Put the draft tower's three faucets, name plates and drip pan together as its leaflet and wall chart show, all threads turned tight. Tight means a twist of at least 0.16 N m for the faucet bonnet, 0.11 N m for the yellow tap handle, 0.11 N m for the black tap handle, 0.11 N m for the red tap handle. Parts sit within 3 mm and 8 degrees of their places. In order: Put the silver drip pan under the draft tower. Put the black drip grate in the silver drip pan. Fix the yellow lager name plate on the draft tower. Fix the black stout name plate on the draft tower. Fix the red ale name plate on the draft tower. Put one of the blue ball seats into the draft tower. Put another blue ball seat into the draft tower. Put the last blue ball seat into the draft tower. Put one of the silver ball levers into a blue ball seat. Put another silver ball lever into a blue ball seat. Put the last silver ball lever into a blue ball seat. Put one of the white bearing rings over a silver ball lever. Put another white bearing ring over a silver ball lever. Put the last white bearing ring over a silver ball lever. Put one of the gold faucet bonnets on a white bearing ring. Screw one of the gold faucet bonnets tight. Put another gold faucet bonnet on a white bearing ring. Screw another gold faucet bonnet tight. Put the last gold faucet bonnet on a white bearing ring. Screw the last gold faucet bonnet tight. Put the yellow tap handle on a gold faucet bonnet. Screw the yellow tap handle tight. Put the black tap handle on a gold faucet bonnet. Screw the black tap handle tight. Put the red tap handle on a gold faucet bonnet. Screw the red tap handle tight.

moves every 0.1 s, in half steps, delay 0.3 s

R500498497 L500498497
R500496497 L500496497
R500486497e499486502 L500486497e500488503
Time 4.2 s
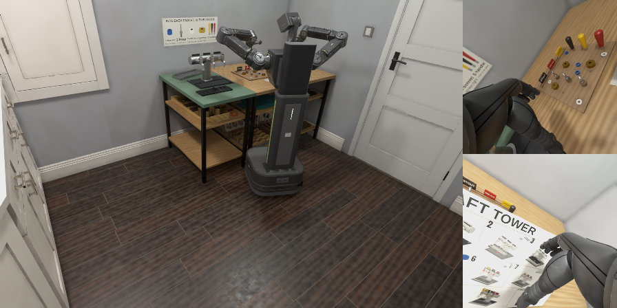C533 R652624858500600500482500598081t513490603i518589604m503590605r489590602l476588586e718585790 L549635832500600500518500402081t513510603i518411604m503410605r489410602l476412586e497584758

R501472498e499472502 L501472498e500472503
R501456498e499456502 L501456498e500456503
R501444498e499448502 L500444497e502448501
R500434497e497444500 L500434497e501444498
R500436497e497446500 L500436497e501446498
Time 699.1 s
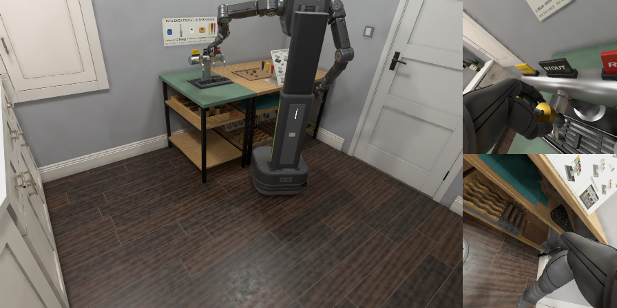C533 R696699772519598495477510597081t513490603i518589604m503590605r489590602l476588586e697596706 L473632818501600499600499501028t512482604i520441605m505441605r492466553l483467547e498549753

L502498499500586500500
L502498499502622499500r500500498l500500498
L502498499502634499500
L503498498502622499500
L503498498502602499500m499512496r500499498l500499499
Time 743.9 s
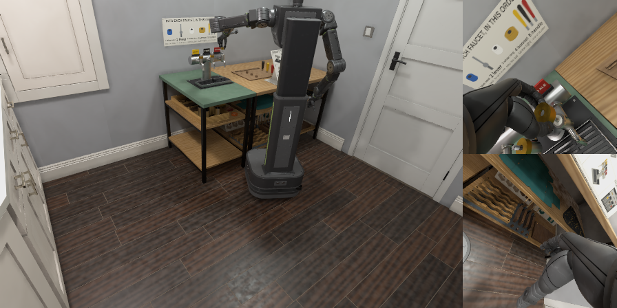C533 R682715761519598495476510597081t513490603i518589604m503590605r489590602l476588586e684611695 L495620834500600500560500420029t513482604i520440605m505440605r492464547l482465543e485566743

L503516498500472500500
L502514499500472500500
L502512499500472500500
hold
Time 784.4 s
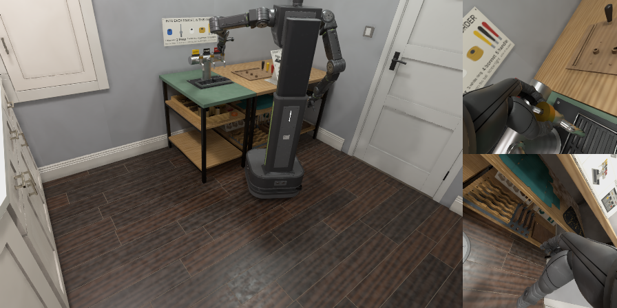C533 R682715761519598495476510597081t513490603i518589604m503590605r489590602l476588586e684611696 L495632834500600498508498400028t513481604i520439606m505440605r492467549l482467544e484565741

L503498498505610496500
L505498496503570498500
hold
L504496495500510500500r500499500
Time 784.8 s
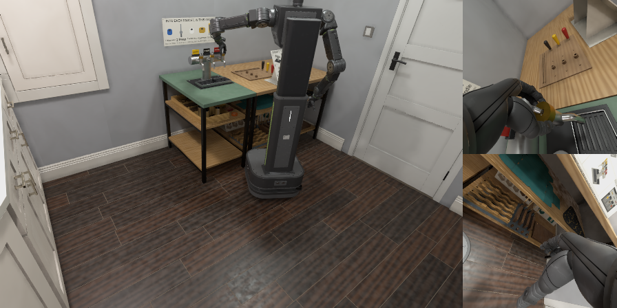C533 R682715761519598495476510597081t513490603i518589604m503590605r489590602l476588586e684611695 L494632834499600499443498418028t513481604i520439606m506440605r492466548l482465543e487568746

hold
L502498496
hold
hold
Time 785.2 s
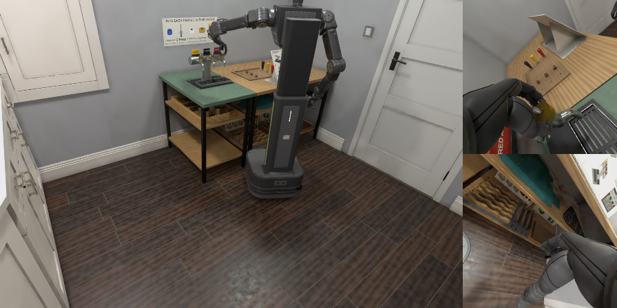C533 R682715761519598495476510597081t513490603i518589604m503590605r489590602l476588586e684611695 L494632834500600501421500439028t512481604i520440606m505440605r491465547l482465542e489571751

Lt502482495i498511497m500510497
Lt500495499i500503499m500503499
Lt500501500i500499500m500499500
Lt500501500i500499500m500499500
Lt500501500i500498500m500498500
Lt500502500i500498500m500498500
Lt501504500i500496500m500496500r500500501l500500501
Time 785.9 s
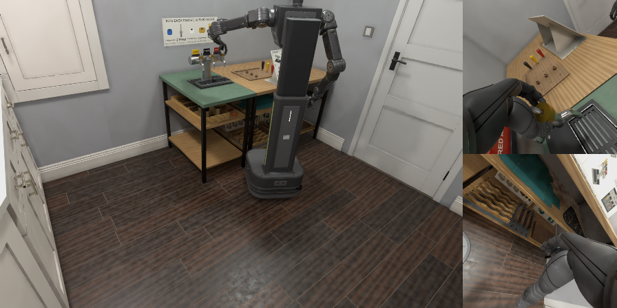C533 R682715761519598495476510597081t513490603i518589604m503590605r489590602l476588586e684611695 L495632834500600500420500440031t512482604i521439606m505439606r491465547l482465542e489571752

Lt501503500i500498500l500501503
Lm500499500r500501505l501502505
Lr500501504l500501503
L502498499500488500500l501502503
